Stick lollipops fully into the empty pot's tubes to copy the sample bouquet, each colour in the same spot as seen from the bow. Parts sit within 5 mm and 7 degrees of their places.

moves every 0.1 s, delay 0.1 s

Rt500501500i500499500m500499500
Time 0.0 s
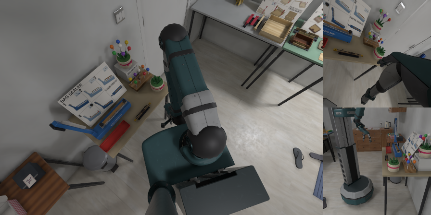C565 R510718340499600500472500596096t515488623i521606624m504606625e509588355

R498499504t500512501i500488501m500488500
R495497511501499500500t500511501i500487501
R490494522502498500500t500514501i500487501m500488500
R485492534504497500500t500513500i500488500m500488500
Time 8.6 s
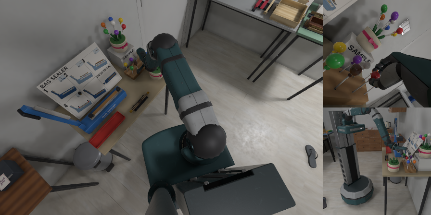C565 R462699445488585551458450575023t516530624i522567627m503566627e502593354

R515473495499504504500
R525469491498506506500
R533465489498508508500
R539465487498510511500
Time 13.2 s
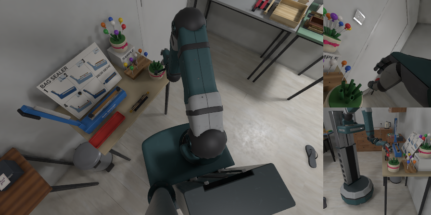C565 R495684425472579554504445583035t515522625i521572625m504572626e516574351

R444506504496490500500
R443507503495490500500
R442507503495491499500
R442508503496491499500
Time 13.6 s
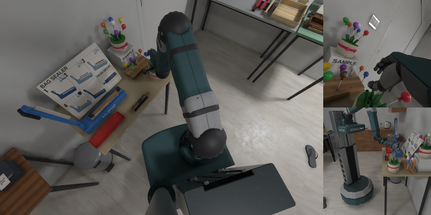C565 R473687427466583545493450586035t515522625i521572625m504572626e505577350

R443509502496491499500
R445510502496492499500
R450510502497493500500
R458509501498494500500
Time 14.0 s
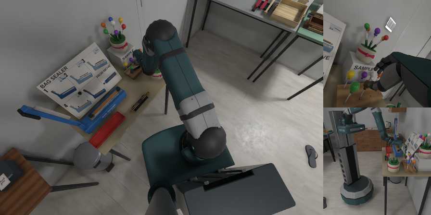C565 R449691427462586536481455587035t515522625i521572625m504572626e496583348

R470508500499496500500
R482506500
R492504501500499500500
R496502500
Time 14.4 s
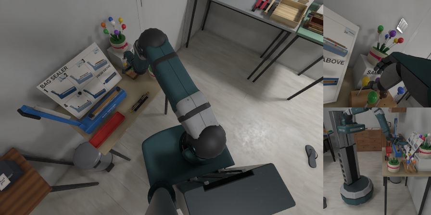C565 R438694428461586532477456587035t515522625i521572625m504572626e492588347

R499501500
hold
hold
R500500500
hold
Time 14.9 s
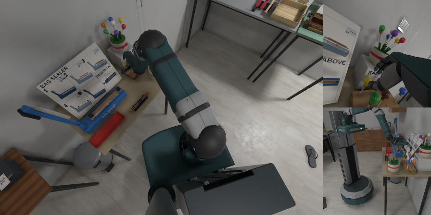C565 R438695428461586532476457587035t515522625i521572625m504572626e492588347

hold
R499504501
R498508502
R496514504
R494517505500500500500
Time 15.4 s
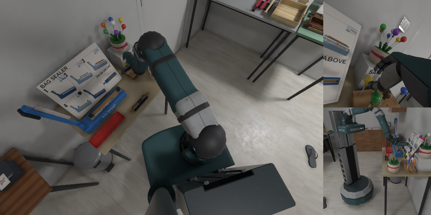C565 R437698429461586532476457587035t515522625i521572625m504572626e491591348

R494517506
R495514505500500500500
R497510503
R498506502
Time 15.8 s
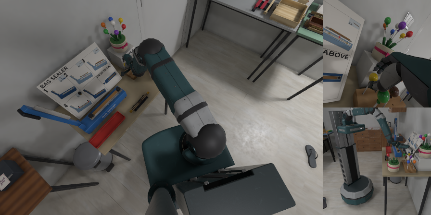C565 R434704431460586532476457587035t515522625i521572625m504572626e490598349

hold
R500501500
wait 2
Rt501508500i500497500m500496500
Rm500497501
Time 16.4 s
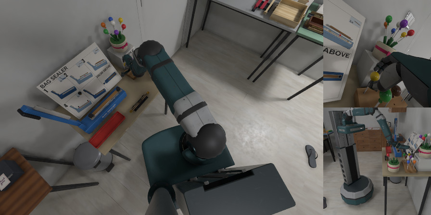C565 R434705431460586532476457587035t515522625i521572625m504572626e490599349

Ri500497501m500497501
Ri500497501m500497501
Rt500502500m500496500
Rt500504499i501497500m499495500
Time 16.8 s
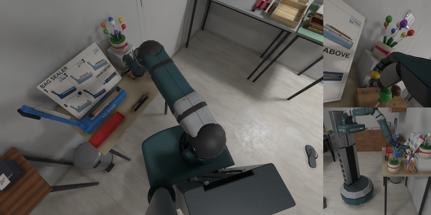C565 R434705431460586532476457587025t516528625i521569626m504568627e490599349

R500500500500500500500i501497500m499495499
Ri501497500
Rt500505499i500497500
Rt500506499
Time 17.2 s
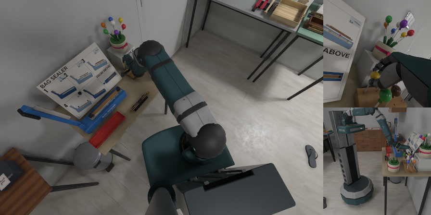C565 R434705431460586532476457587023t516529625i523567627m503566627e490599349

Rt499507498
hold
R500499500
R500492500
R500484500
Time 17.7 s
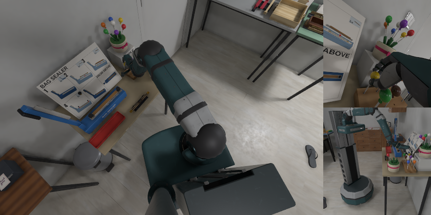C565 R434704431460586532476457587023t515529624i523567627m503566627e490598349

R501473500
R502465501498501500500
R507455504496503500500
R513450507493504501500
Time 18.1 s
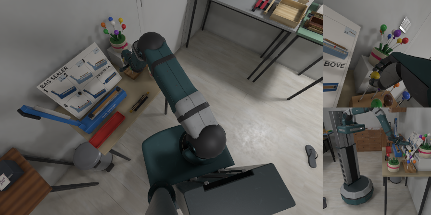C565 R436690432461587531477459588023t515529624i523567627m503567627e492586347

R524453511492507501500
R535460513491509502500
R544470515490511502500
R550479515489512502500
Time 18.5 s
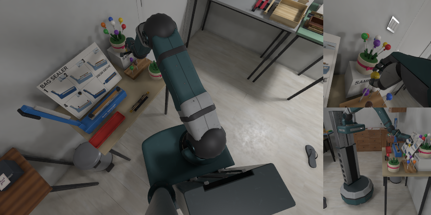C565 R449673436462589524490470595023t515529624i523567627m503567627e500570344

R554488515490513502500
R556494515490513502500
R557500514491514502500
R557503513492514502500
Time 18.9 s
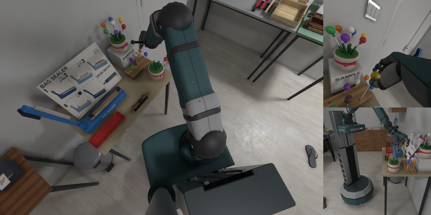C565 R471670442463591519509484598023t515529624i523567627m503567627e510566345

R557506512492513502500
R556508512493513502500
R551510510495511502500
R544509508497509501500
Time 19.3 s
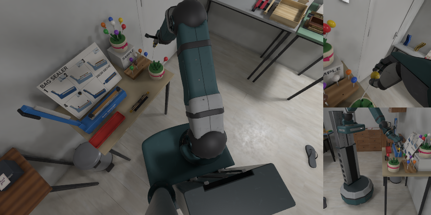C565 R493673447463591517527494596023t515529624i523567627m503567627e519567348

R530508505498506500500
R517507502499503500500
R507506500
R503503500
